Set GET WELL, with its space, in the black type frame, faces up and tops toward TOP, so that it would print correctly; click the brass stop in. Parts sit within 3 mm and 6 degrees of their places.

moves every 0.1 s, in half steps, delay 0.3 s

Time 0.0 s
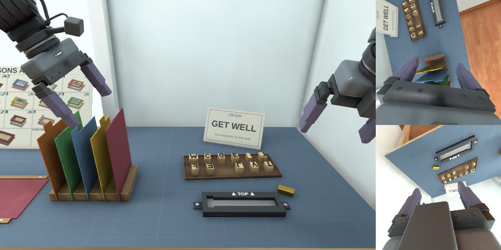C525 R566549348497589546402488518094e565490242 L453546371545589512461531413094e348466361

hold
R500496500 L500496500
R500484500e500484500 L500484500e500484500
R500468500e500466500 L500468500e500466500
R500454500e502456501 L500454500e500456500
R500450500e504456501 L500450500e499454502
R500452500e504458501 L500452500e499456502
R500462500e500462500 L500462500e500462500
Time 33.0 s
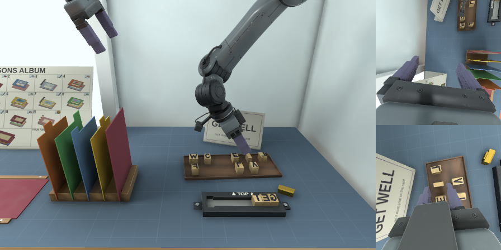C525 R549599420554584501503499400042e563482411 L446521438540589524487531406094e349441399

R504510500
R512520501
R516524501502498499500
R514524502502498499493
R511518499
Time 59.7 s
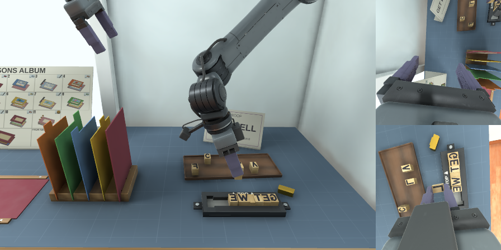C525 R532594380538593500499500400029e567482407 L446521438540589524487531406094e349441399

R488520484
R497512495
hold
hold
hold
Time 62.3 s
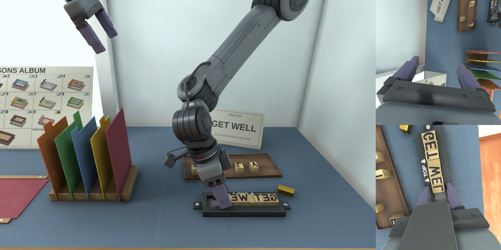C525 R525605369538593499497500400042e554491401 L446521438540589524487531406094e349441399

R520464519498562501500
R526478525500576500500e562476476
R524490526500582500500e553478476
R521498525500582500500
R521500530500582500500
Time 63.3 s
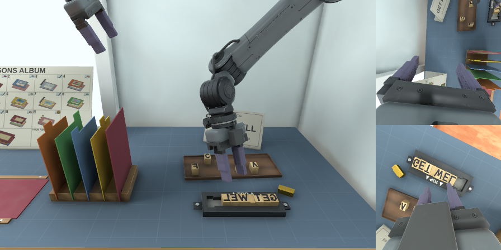C525 R533596379518593467413500451042e577480394 L446521438540589524487531406094e349441399

R519500533500582500500
R520500535500582500500
R520500537500582500500
R519500538500582500500
R519500538500582500500
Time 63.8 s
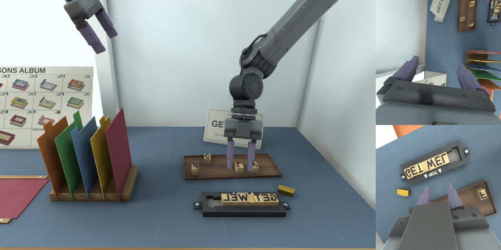C525 R538596388489593464404500529042e586473389 L446521438540589524487531406094e349441399

R521500539500580500500
R521502539500576500500
R517506534500566500500
R511510526502556499500
R504514518502538499500
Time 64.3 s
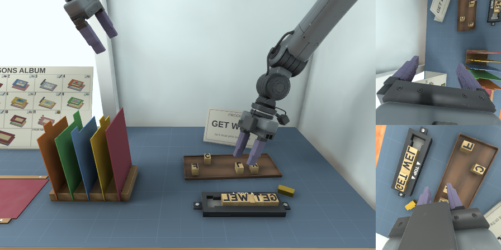C525 R543596399467593482453501588042e593468381 L446521438540589524487531406094e349441399

R500514509500520500500
R499508507501510502500
hold
hold
hold
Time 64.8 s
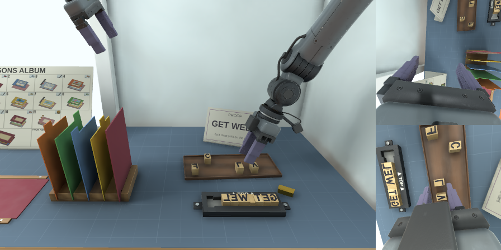C525 R546598405463593498496501600042e592469375 L446521438540589524487531406094e349441399

hold
R496512497499498498500
R490522498
R487526500
R491526500502500499493
R494520501
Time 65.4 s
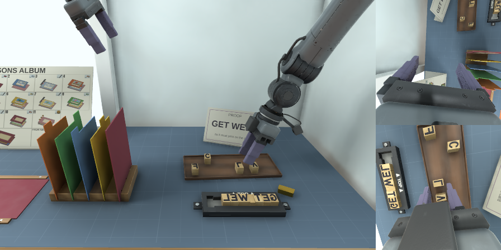C525 R546600405462593499497500600042e592470375 L446521438540589524487531406094e349441399

R495512498
R498506501
hold
hold
R499500498500500500486
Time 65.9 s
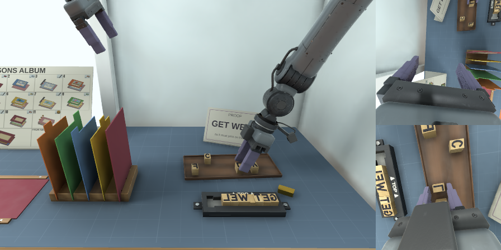C525 R543605405463593499497500600042e587475375 L446521438540589524487531406094e349441399

hold
hold
hold
R500500500499500498491
hold
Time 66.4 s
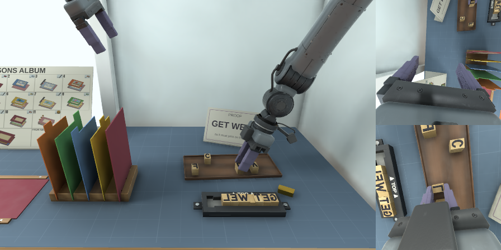C525 R543606405463593499497500600029e587475375 L446521438540589524487531406094e349441399

hold
R500480500
R499460498500496500500
R494446487500472500500
R483444475499448503500
R477462467499430503500
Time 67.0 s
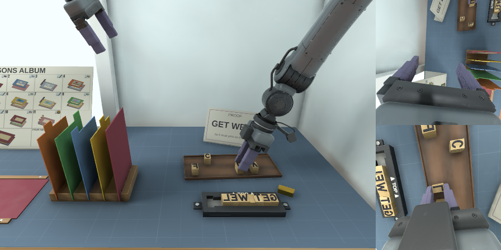C525 R543604405463593499497500600029e588474374 L446521438540589524487531406094e349441399

R474484461500420500500
R473496460500416500500
R476498461500416500500
R479500461498416501500
R479500461498416501500
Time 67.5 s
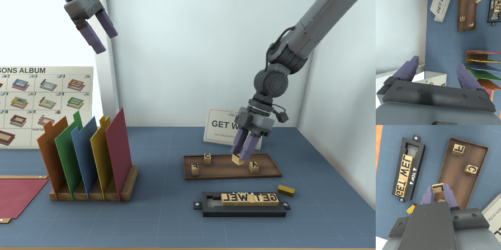C525 R539593398468593481448500585029e593467382 L446521438540589524487531406094e349441399

R478500464500416500500
R479500466500416500500e462534519
R479502466500416500500
R479502466500418500500
R480500470502418499500
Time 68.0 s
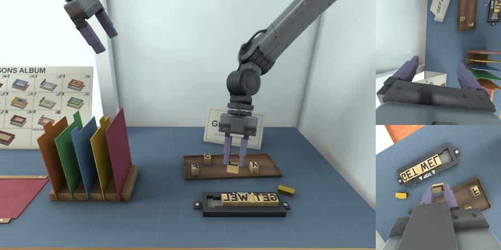C525 R533593387491593464402499521029e585474390 L446521438540589524487531406094e349441399

R480500472501416497500
R479500470499416498500
R477500471500416500500
R478502473500418500500
R476506474500422500500
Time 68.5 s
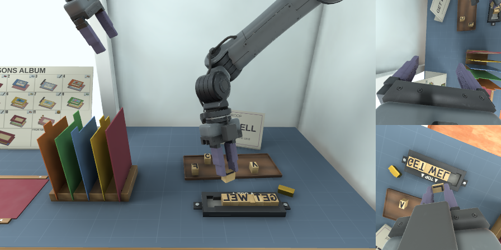C525 R527593378520593469417499444029e574483395 L446521438540589524487531406094e349441399

R477512480502432499500
R482516482502444499500
R489518487500464500500
R495518494500482500500
R499512498500492500500
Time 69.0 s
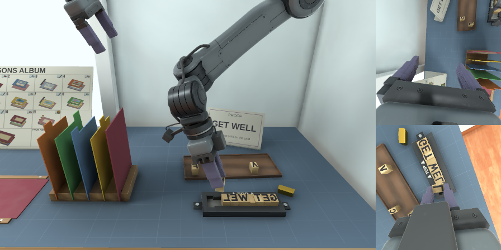C525 R521595371536593492478500402029e560490398 L446521438540589524487531406094e349441399

hold
R500500500
hold
hold
R500514500
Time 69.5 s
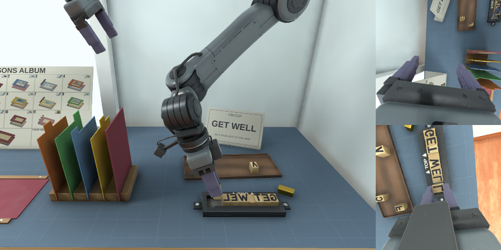C525 R519598369537593499497500400029e554491400 L446521438540589524487531406094e349441399

R500526500499502498500
R500524500
R501520497
R504516500
R503514501
hold
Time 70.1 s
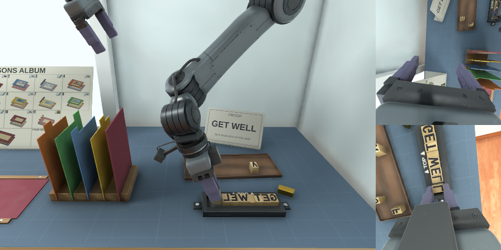C525 R519602369538593498496500400029e551492400 L446521438540589524487531406094e349441399

R502502499
hold
hold
R500500500500500500513
hold
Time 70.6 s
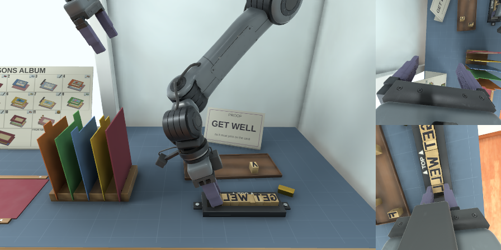C525 R520605369538593498496500400029e550493400 L446521438540589524487531406094e349441399

hold
hold
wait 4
R500482500500500500511
R504464500499506498500
R529462505499530498500
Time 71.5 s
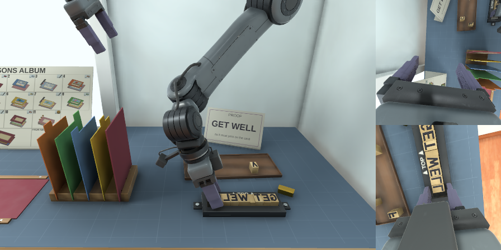C525 R520605369538593498496500400042e550493400 L446521438540589524487531406094e349441399

R557468512499558498500
R573480517499574498500
R571494518499580498500e582456482
R569502517499580498500
R571506516497580499500
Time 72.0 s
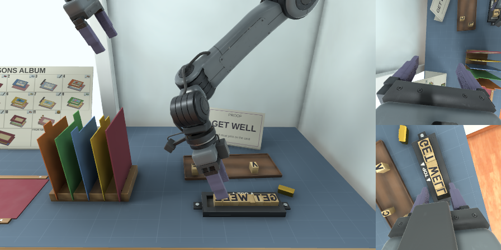C525 R526598371537592489473499404053e562488399 L446521438540589524487531406094e349441399

R570506519497582499500
R569504522499582498500
R567504523500580500500
R567506523498580501500
R567506523498578501500
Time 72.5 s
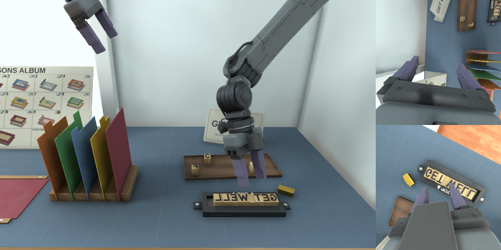C525 R546598376520591464413499450053e581476395 L446521438540589524487531406094e349441399

R563506523498576501500
R554510518498566501500
R540512514498554501500
R523514506500536500500
R513514500500520500500
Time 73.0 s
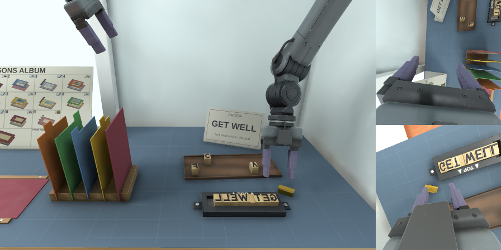C525 R566599383487591460405500530053e592467390 L446521438540589524487531406094e349441399

R504510500500508500500
hold
R500500500
R501500497500500500500
hold
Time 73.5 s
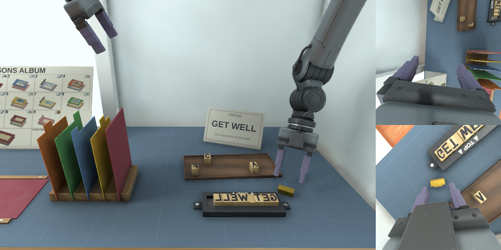C525 R570602384478590463415500552053e591468388 L446521438540589524487531406094e349441399

hold
hold
R498510496
R497520490
R494526487502500499500
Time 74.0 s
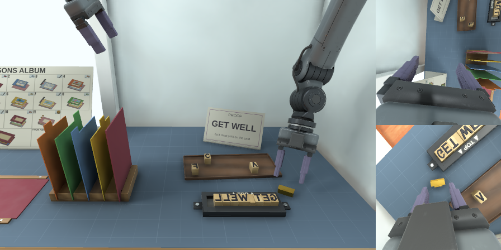C525 R571602384478590464415500552053e591468388 L446521438540589524487531406094e349441399

R495526489502500499493
R496520493
R497512495
R501506497
R499502498
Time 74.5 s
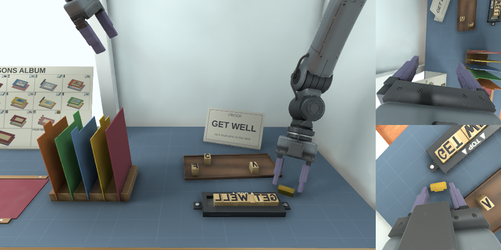C525 R569608382478591464415500552053e588472387 L446521438540589524487531406094e349441399

hold
R500500500499500498460
R502500499499500498460
R500500500500500500490
R500500500500500500490
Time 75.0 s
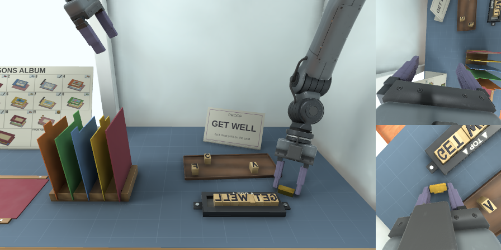C525 R569609381478591464415500552040e587474387 L446521438540589524487531406094e349441399

R500500500500500500490
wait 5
R497480499500498500500
R492460497504494498500
R469456495516480492500
R436462492530466488500
R410478489539456485500
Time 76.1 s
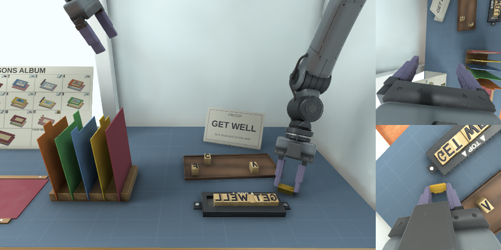C525 R569606381479591464414500551039e588472387 L446521438540589524487531406094e349441399

R403492490545452487500
R399500490547450492500
R398500488549450496500
R398500488548452498500
R396500489546450504500
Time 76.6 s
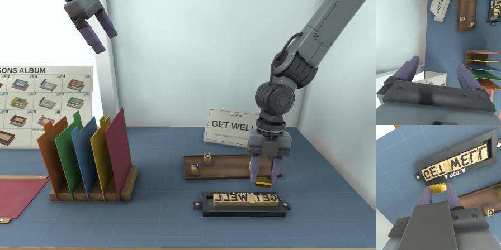C525 R549600379498600492401499516039e594465382 L446521438540589524487531406094e349441399

R393500491549448509500
R389498492549448514500
R386498490548448516500
R385498488546448522500
R397504486538454523500
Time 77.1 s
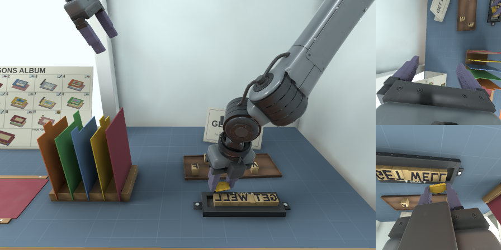C525 R520600375488593533405499469039e582480372 L446521438540589524487531406094e349441399

R419514489529464519500
R448520494518476513500
R473522495508488507500
R493514499504494503500
R497504499
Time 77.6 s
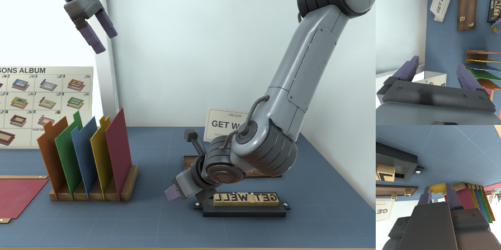C525 R494601371455573552425500434039e563492364 L446521438540589524487531406094e349441399

hold
R500500500
hold
hold
R500508500
R500516500
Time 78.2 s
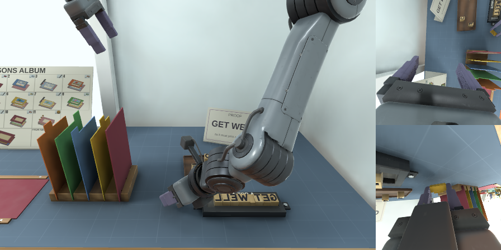C525 R492604371451571551428500431039e558494362 L446521438540589524487531406094e349441399

R498516501497500499500
R500512500
hold
hold
R500500500
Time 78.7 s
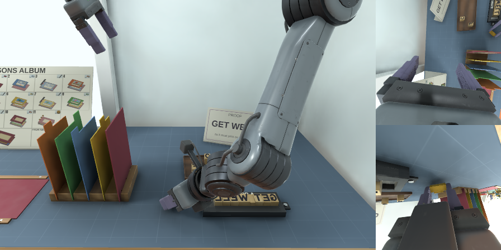C525 R492607371452571551428500431039e556495362 L446521438540589524487531406094e349441399

hold
hold
hold
R500500500500500500514
hold
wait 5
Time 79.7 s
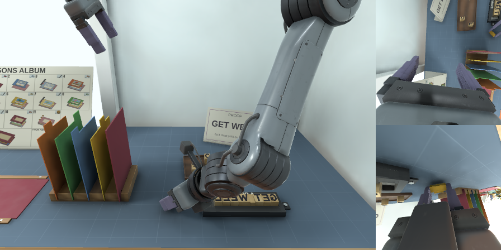C525 R492607371452571550428500431040e555495362 L446521438540589524487531406094e349441399

hold
R501498502496500496500
R499496503488502488500
R497496504480502481500
R496496502476500478500
R498498501476498478500
